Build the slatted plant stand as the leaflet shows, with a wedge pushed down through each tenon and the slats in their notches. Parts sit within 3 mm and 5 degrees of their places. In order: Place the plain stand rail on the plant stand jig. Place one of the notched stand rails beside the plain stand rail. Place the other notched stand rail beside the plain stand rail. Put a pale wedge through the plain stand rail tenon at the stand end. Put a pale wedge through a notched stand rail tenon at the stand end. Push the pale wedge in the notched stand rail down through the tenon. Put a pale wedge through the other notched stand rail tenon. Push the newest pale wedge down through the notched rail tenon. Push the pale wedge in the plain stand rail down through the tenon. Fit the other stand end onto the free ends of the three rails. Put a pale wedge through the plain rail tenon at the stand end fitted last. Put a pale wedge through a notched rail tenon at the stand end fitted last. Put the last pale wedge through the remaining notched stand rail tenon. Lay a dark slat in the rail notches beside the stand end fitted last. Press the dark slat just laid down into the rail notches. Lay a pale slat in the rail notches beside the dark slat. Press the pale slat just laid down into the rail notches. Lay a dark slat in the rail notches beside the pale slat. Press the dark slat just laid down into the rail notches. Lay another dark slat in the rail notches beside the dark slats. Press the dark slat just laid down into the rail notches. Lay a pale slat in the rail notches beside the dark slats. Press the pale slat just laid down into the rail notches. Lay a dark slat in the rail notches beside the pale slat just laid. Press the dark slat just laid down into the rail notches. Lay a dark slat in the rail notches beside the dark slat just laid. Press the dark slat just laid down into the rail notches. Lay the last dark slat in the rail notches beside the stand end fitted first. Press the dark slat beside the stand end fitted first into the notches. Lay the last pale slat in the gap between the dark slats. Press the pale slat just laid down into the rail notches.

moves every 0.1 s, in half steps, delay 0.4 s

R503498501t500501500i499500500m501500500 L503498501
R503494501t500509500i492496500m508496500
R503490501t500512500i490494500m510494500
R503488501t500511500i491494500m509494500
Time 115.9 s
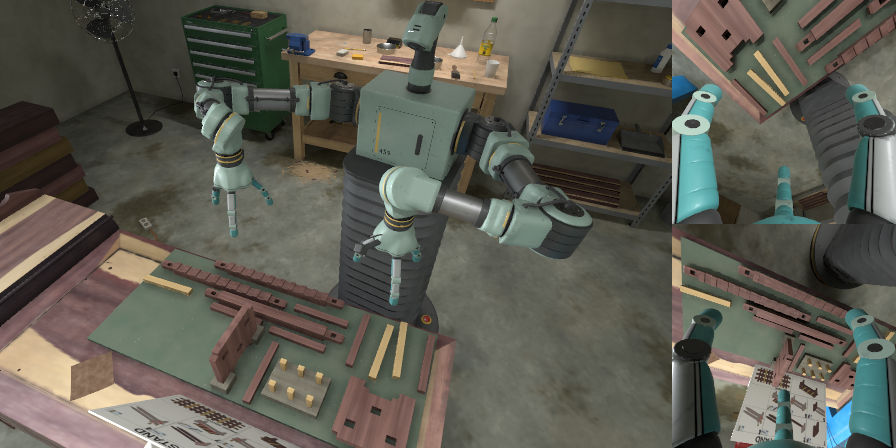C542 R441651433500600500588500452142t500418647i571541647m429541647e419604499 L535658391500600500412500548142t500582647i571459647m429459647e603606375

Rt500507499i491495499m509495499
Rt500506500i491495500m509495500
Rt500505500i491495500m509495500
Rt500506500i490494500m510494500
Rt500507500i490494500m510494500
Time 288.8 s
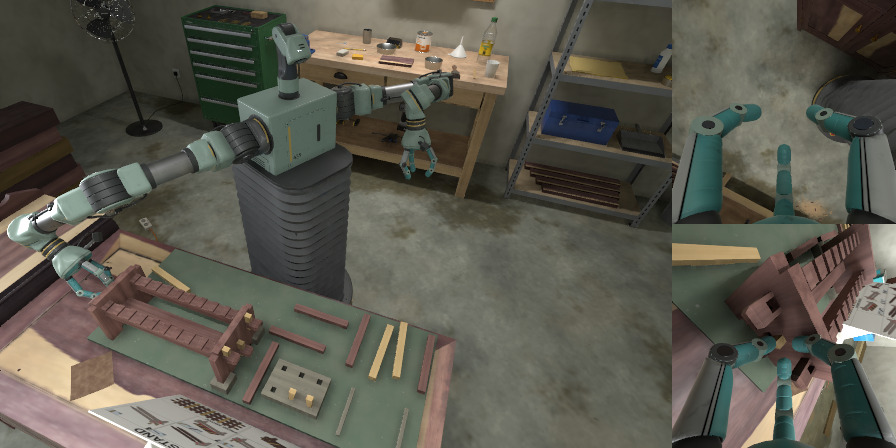C542 R346708411572565474500462408023t500481646i517510646m483510646e364635430 L572670511514597478419498441059t500537646i533481647m467481647e597625585

R501506502
hold
hold
hold
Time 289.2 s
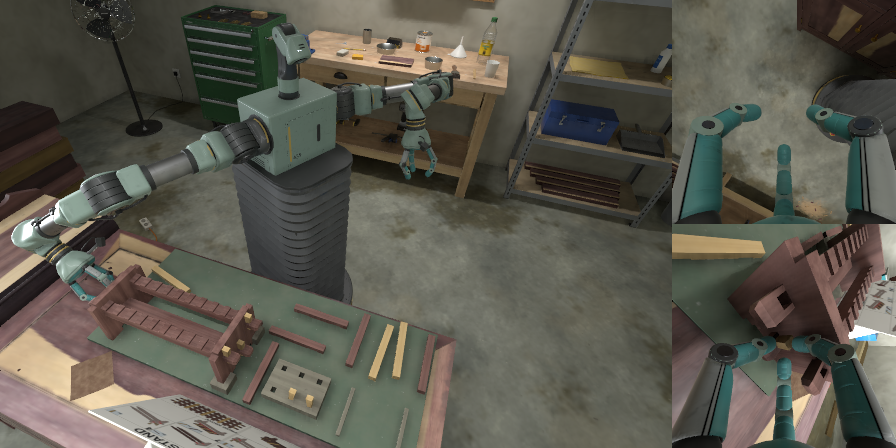C542 R346711411572565474501462408023t500481646i517510646m483510646e363637430 L572670511514597478419498441059t500537646i533481647m467481647e597625585

hold
hold
hold
hold
hold
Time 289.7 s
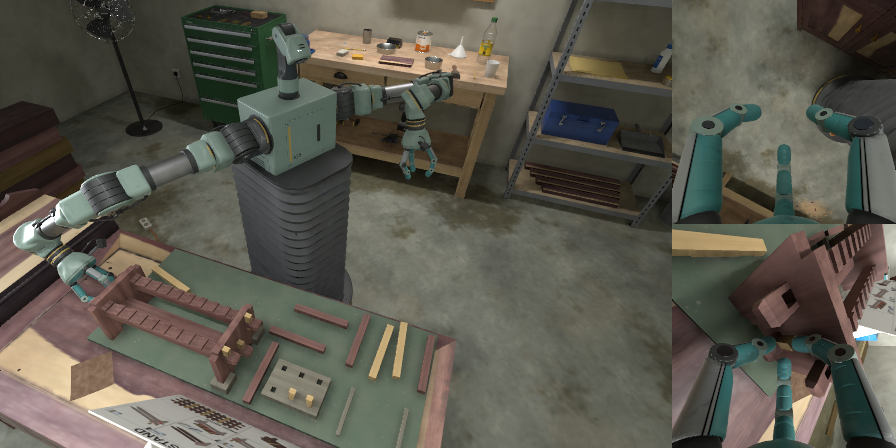C542 R346712411572565474501462408023t500481646i517510646m483510646e363637430 L572670511514597478419498441059t500537646i533481647m467481647e597625585

R486482508498498501500
R473464514497496503500
R470432515490482513500
R480406509482466525500
R496382502475450537500
R515376494472444542500
R542390482474446540500
R572412469479454533500
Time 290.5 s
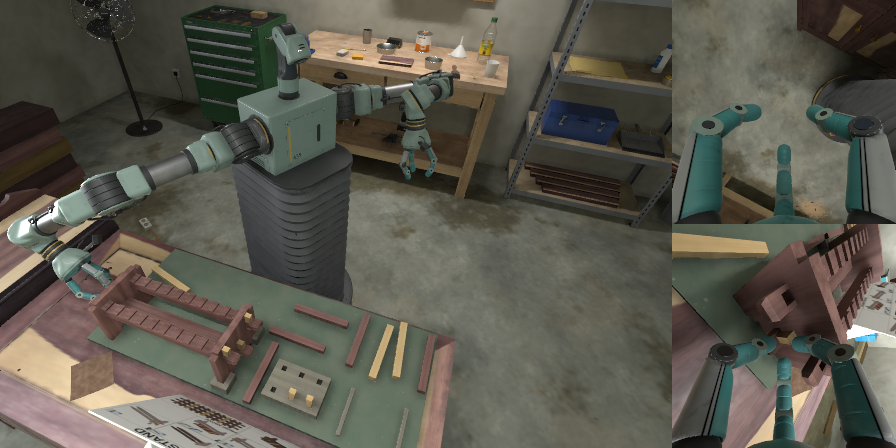C542 R342706412570567475507460409023t500481646i517510646m483510646e364634429 L571670511514597478419498441059t500537646i533481647m467481647e597625585

R608446452484466524500
R635472440489476516500
R653490430492482512500
R661494429495486509500
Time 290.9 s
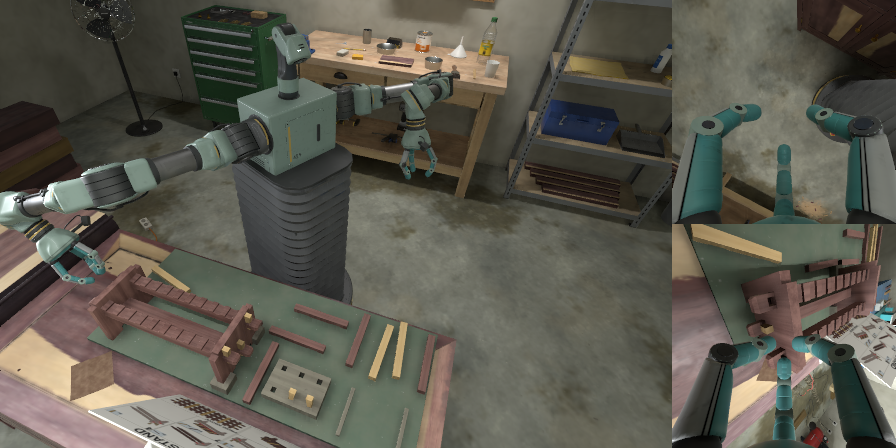C542 R345687411559579484543452423023t500481646i517510646m483510646e380620419 L572670511514597478419498441059t500537646i533481647m467481647e597625585

R663496428495486509500
R663496428495488509500
R663496428493488509500
R662494426493488509500
